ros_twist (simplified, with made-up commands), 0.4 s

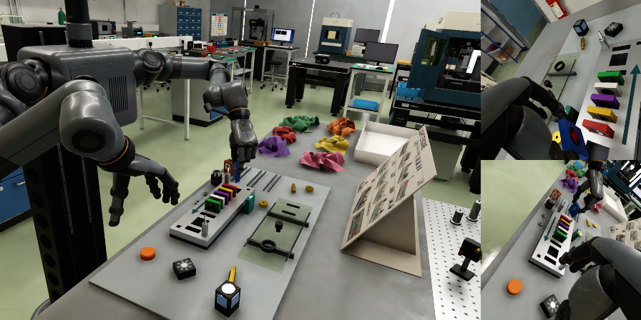R 485 -264 185, -1 -1 -100, 11 99 -1, 96, tips 17 -13 122, 29 106 123, 6 107 125, -18 107 121. L 504 141 128, 0 1 -100, -77 64 1, 24, tips 17 -17 123, 26 -71 124, 6 -45 64, -14 -43 57. Base. Camera 888 -692 545, -38 83 -40, 89 44 7

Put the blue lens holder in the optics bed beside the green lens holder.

right_twist: {linear: {x: 0.000, y: 0.000, z: 0.000}, angular: {x: 0.00, y: 0.00, z: 0.00}}
right_gripper: {position: 0.096}
right_thumb: {thumb_x: 0.000, thumb_y: 0.000, thumb_z: 0.000}
right_index: {index_x: 0.000, index_y: 0.000, index_z: 0.000}
right_middle: {middle_x: 0.000, middle_y: 0.000, middle_z: 0.000}
right_ring: {ring_x: 0.000, ring_y: 0.000, ring_z: 0.000}
left_twist: {linear: {x: -0.003, y: -0.124, z: 0.004}, angular: {x: 0.00, y: -0.01, z: 0.66}}
left_gripper: {position: 0.009}
left_thumb: {thumb_x: 0.000, thumb_y: 0.000, thumb_z: 0.000}
left_index: {index_x: 0.000, index_y: 0.000, index_z: 0.000}
left_middle: {middle_x: 0.000, middle_y: 0.000, middle_z: 0.000}
left_ring: {ring_x: 0.000, ring_y: 0.000, ring_z: 0.000}
cmd_vel: {linear: {x: 0.000, y: 0.000}, angular: {z: 0.000}}
